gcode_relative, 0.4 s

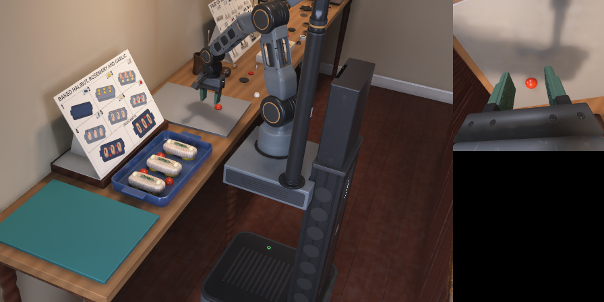R 389 -114 970, 0 0 -100, 100 1 0, 49. Base. Camera -406 1572 1993, 32 -76 -56, -90 -43 6

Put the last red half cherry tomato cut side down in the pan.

G91 G1 X-4.4 Y-58.8 Z-26.9
